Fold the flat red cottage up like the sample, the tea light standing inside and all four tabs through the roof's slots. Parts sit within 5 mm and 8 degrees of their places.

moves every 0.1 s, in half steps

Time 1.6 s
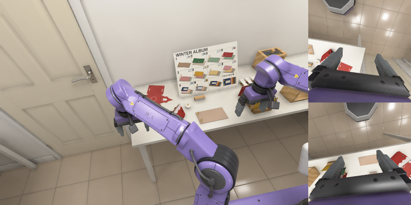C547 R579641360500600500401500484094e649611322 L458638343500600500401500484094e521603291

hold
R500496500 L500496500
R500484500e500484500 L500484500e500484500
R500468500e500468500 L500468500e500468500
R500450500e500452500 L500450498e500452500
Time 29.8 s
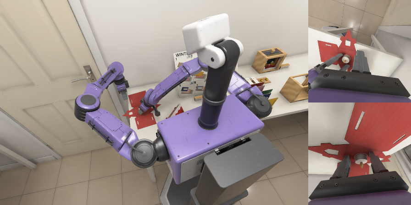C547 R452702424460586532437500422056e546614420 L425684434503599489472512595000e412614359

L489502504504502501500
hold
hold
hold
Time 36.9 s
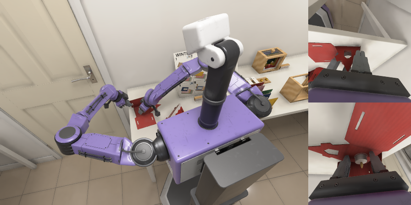C547 R453702423461586532437500422056e546614420 L433693428536589530473479594001e397628331

R525446489497492493500 L498504502
R535430491498484489500e549464511
R546446496496472483500 L500504500
R553468502495464478500
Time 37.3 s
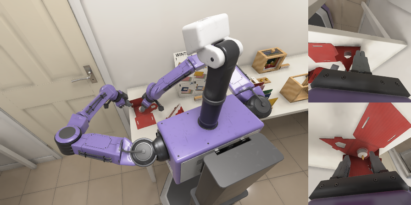C547 R457693422462588528443502418056e552609421 L433693428536588530473479594001e397628331

R558488507494456474500
R561498510492452472500
R563500510493450470500e547526529
R565500513493448470500e541528526
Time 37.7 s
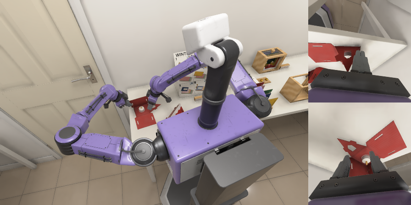C547 R468691423472595515470506405056e561611426 L433693428536588530473479594001e397628331

R565500513493448468500e536526521
R565500513493448470500e529520515
R565500513493450470500e524520514
R565500513493450470500
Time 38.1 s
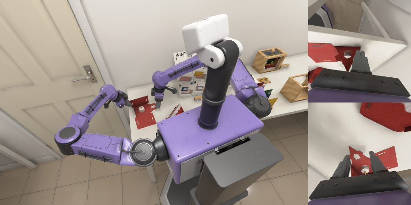C547 R479691425486599505500505400056e567614429 L433693428536588530473479594001e397629331

R566512515493450470500
R562526514493452470500
R545552510495464478500
R525570506497480487500e492536508
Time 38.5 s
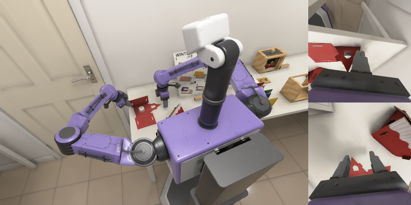C547 R488694427499600499524500403056e569617431 L433693428536588530473479594001e397628331

R510568502499492494500e490538508
R504552501
R502530500
hold
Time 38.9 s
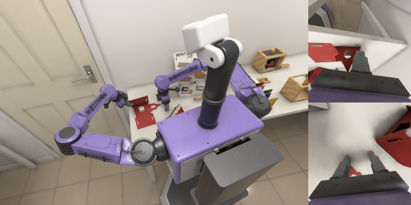C547 R489704428502600499528498404056e568623432 L433693428536588530473479594001e397629331

hold
hold
R492502500498500500500
R484502500498498500500
R482502500
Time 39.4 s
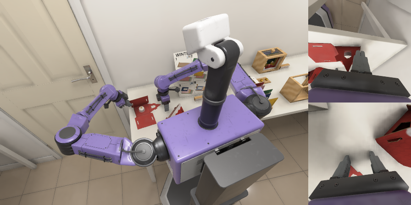C547 R489704428502600499527499404056e567623432 L433693428536588530473479594001e397629331

R484502498 L500504502498500500500
R488502497
R490500498
R490496498 L502504500
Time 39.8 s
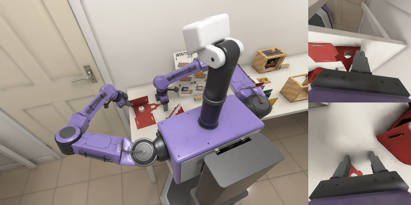C547 R488704428503600499528499404056e565623431 L432693428535589530473479594001e397628331

R492492498
R492484498
R494478499
R492470498
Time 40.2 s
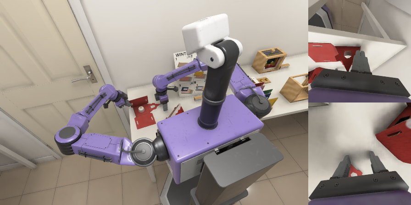C547 R487702427503600499528498404056e565622431 L432693428535589530472479594001e397628331

R488464497
R484458496e497486495
R480456496e493486494
R475454494e487486493
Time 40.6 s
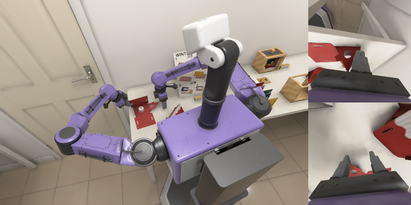C547 R486696427503600499528498404056e565619430 L432693428535589530472479594001e397629331

R471456493e482484490
R465460490e476486488
R463464490499498504500
R461474489497498514500
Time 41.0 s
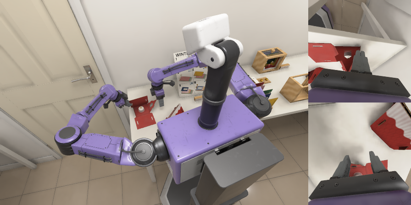C547 R481689426503600499528499404056e562616428 L432693428535589530472479594001e397628331

R461484489494500525500
R463498490492500537500
R467506492488500542500
R471510491487500546500e559550528
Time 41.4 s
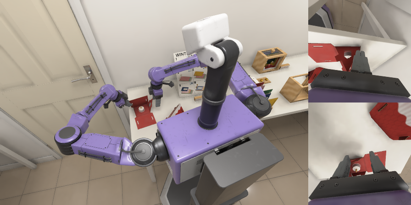C547 R475687424486599496528500404056e565618430 L432693428536589530472479594001e397628331

R474512490486500546500
R478514489485500548500
R480516489486500546500
R484514490488500544500
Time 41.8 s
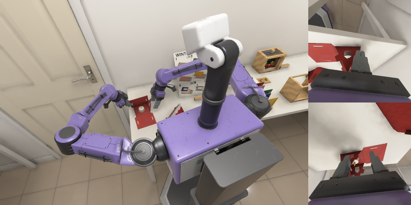C547 R471689422461591488528499404056e576627434 L432693428536589530472480594001e397628331

R487512493489500539500
R493508494492500527500
hold
hold
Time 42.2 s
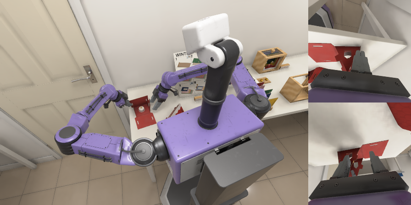C547 R470691421445582484528500404056e582634435 L432693428536589530472480594001e397628331

hold
hold
R492500500500498500500
R484502498e482506500
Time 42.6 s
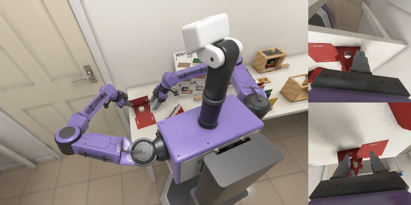C547 R469691421445582483528500404056e583634435 L432693428536589530472480594001e397628331

R482502498502498500500e482508500
R486502497 L500504500500500500500
R492500498 L500504498506500501500
L503506497511500505500
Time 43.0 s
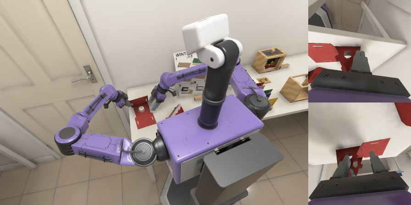C547 R467691421445582484529500404056e580635435 L432693428536588531472478594001e397629331

L504506493517500506500
L504506493519500506500
L504508493519500506500
L504506493517500506500
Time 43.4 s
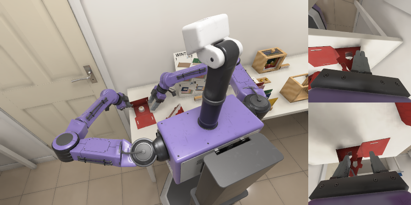C547 R467691421445582484529500404056e580635435 L433693427532585541473467590001e396630325

L504506493515502505500
L503506495513502505500
L503506495511502505500
L503506497510500502500
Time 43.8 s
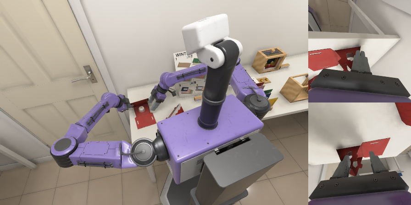C547 R467691421445582484529500404056e580635435 L433694426530582548475458587001e396632321

L503506497506500501500
hold
hold
hold
R520496492503500488460
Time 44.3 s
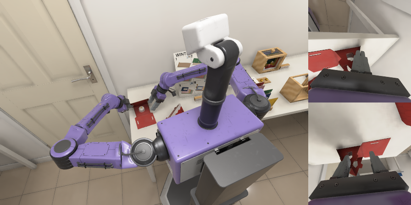C547 R467691421445582484529500404056e580635435 L433694426530581550474457586001e395633319

R537492484505500479460
R540490466508500467460
R530496449511500461478e456440488
R508504430512500458500e417440479
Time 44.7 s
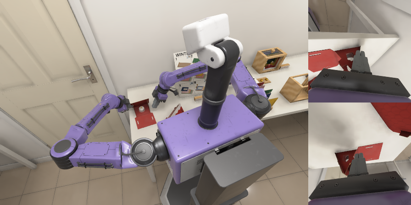C547 R472690418455588486529500404000e577627434 L433694426530581550475457586001e395633319

R486510415512500456500e388444469
R472512407512500456500
R466514404512500456500
R464522406512498458500
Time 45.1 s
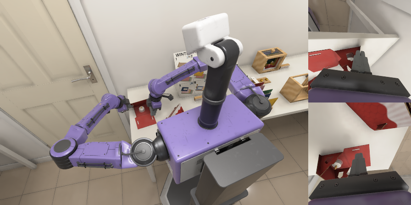C547 R470692404478597492529499404000e558618428 L433694426530581550475457586001e395632319

R465534412511500461500
R469550436509500471500e399516440 L500504500
R478560462
R487556485501500494500
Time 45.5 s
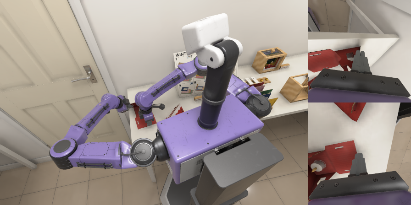C547 R464698390499600498529499404000e539619417 L433694426530581550474457586001e395632319

R495542495
R498524500
hold
hold
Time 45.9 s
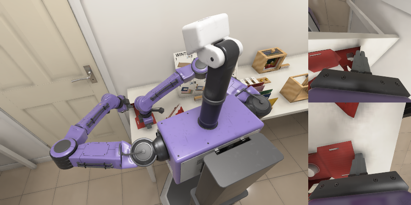C547 R463704389501600499529499404000e537621416 L433694426530582550475457587001e395632319

R499504506
R497504512500498500500
R495504513
R495504515
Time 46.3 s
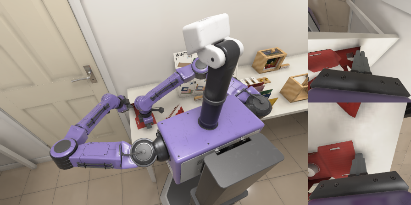C547 R463704390501600498530498405000e538622417 L433694426530582550475457586001e395632319

R495502513500500500500
hold
R495498513
R495494511
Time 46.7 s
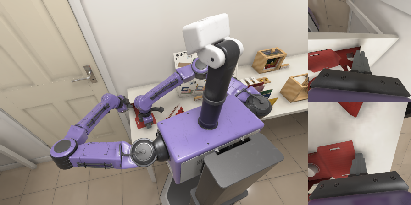C547 R463704390501600497530497405000e538622417 L433694426530581550474456586001e395632319

R497486512
R498478510
R498470510
R495464511e508486502
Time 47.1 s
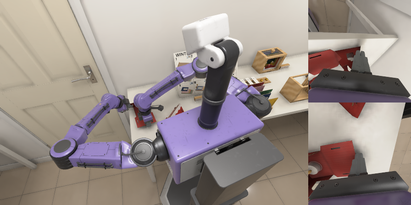C547 R463701391501600498530497405000e538620417 L433694426529581550474456586001e395632319

R495458515e508486502
R494456519
R493454523
R492456527
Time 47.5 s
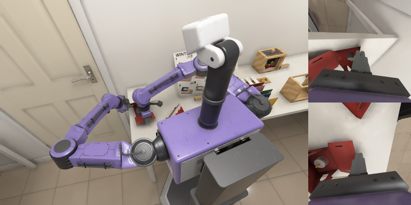C547 R462694393501600498530497405000e539618417 L433694426529581550474456586001e395632319

R489458530
R488460534
R487464538
R486470542504500501500
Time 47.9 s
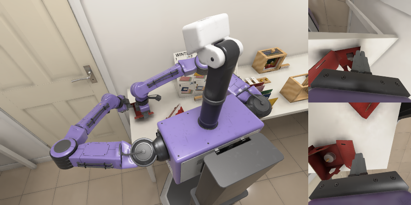C547 R461687398501600498530497405000e540615416 L433694426529581550474456586001e395632319

R485476548513502505500e502496500
R484484554525502508500e503488497
R483488558532500511500
R482492562538500513500
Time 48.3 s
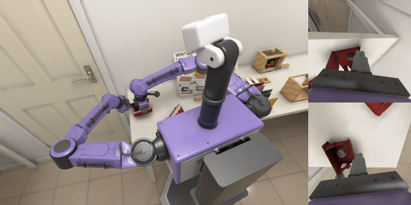C547 R458684406497599510529511405000e541614416 L433694426530581550474457586001e395632319

R482498563533500509500
R482502562523500507500
R483504556510500502500
R485506548500500500500
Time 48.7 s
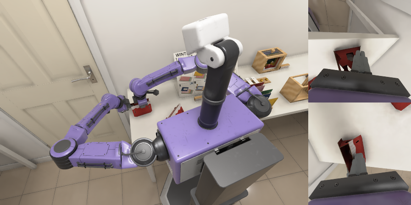C547 R455684416493597522529523407000e540612415 L433694426530581550474457586001e395632319

R489508539494500499500e494528509
R491508529490500498500
R493508521490500498500
R494506517492500498500
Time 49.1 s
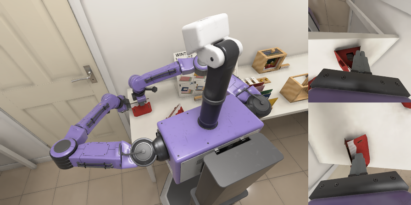C547 R453686421495598518529518406000e539616416 L433694426530581550474457586001e395632319

hold
hold
R500498498
R502494490
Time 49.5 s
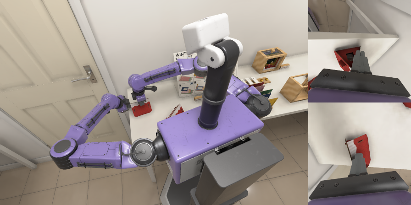C547 R453686422495599516529517406000e539618416 L433694426530581550474457586001e395632319

R508484473
R515476452
R521472433e513466495
R523472427
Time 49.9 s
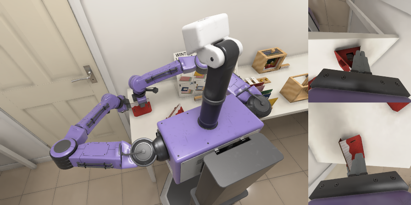C547 R455683415495598517529518406000e540613415 L433694426530581550474457586001e395633319

R519482445
R511490470
hold
hold
hold
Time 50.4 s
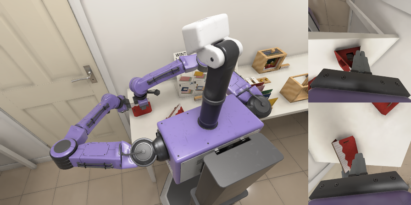C547 R458680408495598517529517406000e541610415 L433694426530581550474457586001e395633319

L500500500500500500500
hold
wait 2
R511492498500500500540 L500500500500500500513
R523484499 L498500500
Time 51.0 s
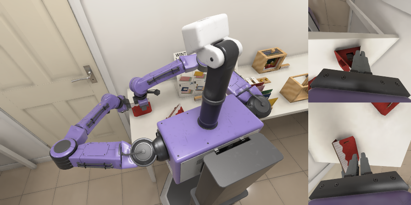C547 R458680408495598516529517406026e541610415 L433694426530581550474457586014e395633319

R541472499 L483498494500500502500
R558464499 L464492488498500502500
R570456497e565462519 L442482485489500504500
R577452497e572462518 L430472484481498504500
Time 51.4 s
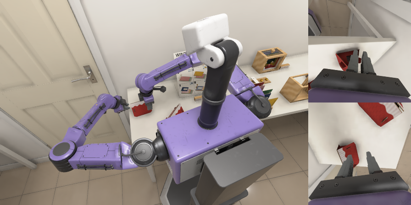C547 R467674408494598517529518406040e549604417 L427692424529583547475459588014e395633317

R576452499e573464514 L429464488472496506500
R572456500e568468509 L434462491467496509500
R560462499e556474507 L440464493467496509500
R546470498 L448466492470496507500
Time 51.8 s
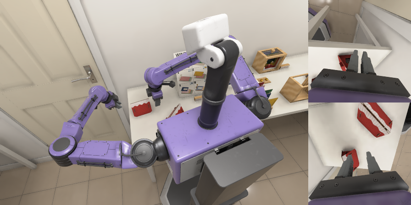C547 R479667408494598517529518406040e561599419 L416686422525591533474474593014e396629320

R527482498 L464476496478496505500
L480488498
hold
R502500500
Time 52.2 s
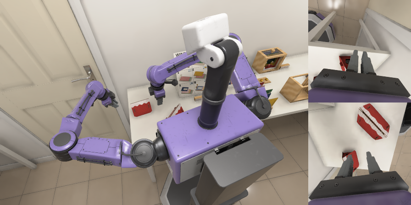C547 R481665408495598517529517406040e564597419 L412684422523594526473480594014e396627324

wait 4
L502500498
hold
hold
hold
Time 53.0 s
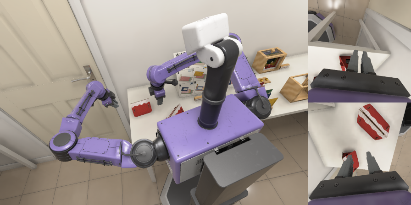C547 R481665408495598517529517406040e564597419 L413684422523594526473480594014e396627324

hold
hold
hold
hold
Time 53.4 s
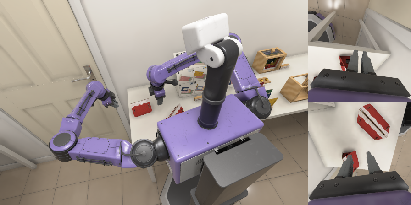C547 R481665408495598516529517406040e564597419 L413684422523594526473480594014e396627324

hold
hold
hold
hold
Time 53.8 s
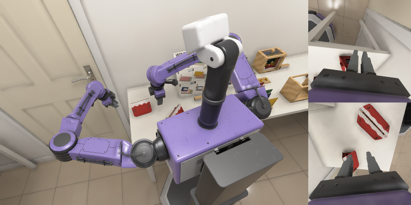C547 R481665408495598517529517406040e564597419 L413684422523594526473480594014e396627324

done
